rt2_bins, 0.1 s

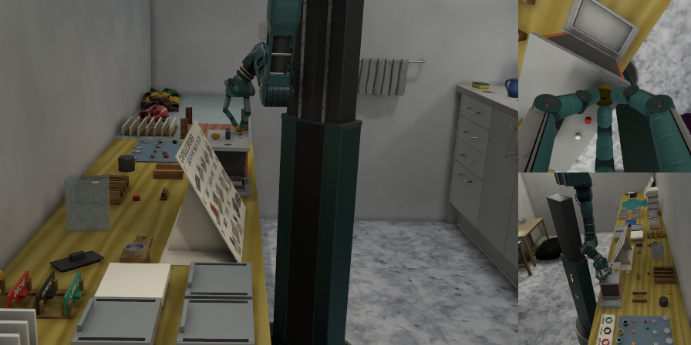R -84 -311 192, 0 0 -100, -68 73 0, 16, tips 0 -16 152, 15 8 153, -14 8 153. Base. Camera 1470 1143 620, -72 -63 -27, -66 75 3

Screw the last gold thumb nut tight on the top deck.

0 128 128 127 128 128 94 229 128 128 128 128 128 128 128 128 128 128 128 128
